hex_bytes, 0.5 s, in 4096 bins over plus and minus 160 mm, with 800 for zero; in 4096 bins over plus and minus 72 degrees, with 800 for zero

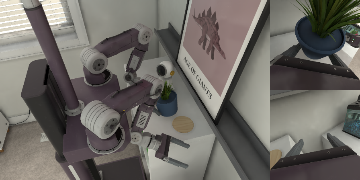R 164 942 528, 89 39 -23, -25 0 -97, 96. L 88 909 820, 70 53 -48, -56 -1 -83, 109. Camera 983, -6 68 73, 100 9 0

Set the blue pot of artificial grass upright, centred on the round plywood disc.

800805801800800800209881837C807E37828185D1
